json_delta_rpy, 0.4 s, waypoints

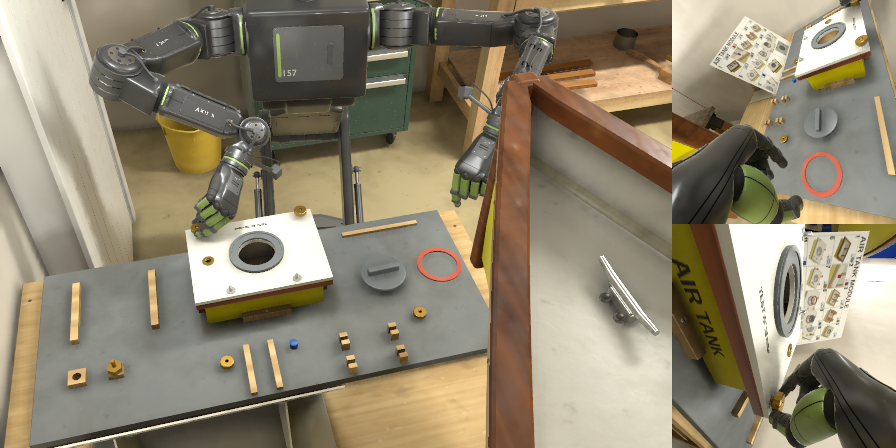R 480 -258 131, 15 -77 -62, 98 19 1, 7, tips 15 32 124, 15 64 125, 7 43 67, -10 40 60, -21 40 54. L 497 296 191, 1 0 -100, -68 73 -1, 22, tips 15 -21 124, 15 -73 125, 7 -43 74, -10 -40 66, -21 -39 60. Base. Camera 1475 -73 1095, -71 7 -70, 9 100 1

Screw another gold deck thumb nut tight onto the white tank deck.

{"right": {"position": {"x": 1.9, "y": 0.9, "z": 0.1}, "rotation": {"roll": 0.0, "pitch": 0.1, "yaw": -10.5}, "grip": 0.00, "thumb": {"thumb_x": 7.1, "thumb_y": 43.2, "thumb_z": -25.1}, "index": {"index_x": 11.2, "index_y": -47.9, "index_z": -30.0}, "middle": {"middle_x": 0.0, "middle_y": 1.0, "middle_z": -3.0}, "ring": {"ring_x": -1.0, "ring_y": 1.3, "ring_z": -2.8}, "little": {"little_x": -0.1, "little_y": 1.3, "little_z": -2.7}}, "left": {"position": {"x": 0.2, "y": 0.0, "z": -0.3}, "thumb": {"thumb_x": -0.3, "thumb_y": 0.6, "thumb_z": 0.0}, "index": {"index_x": 0.0, "index_y": 0.4, "index_z": 0.0}, "middle": {"middle_x": 0.0, "middle_y": -0.1, "middle_z": 0.2}, "ring": {"ring_x": 0.0, "ring_y": -0.5, "ring_z": -0.6}, "little": {"little_x": 0.2, "little_y": 0.0, "little_z": 0.1}}, "base": {"forward": 0.1, "left": 0.0, "turn_left": 0.0}}
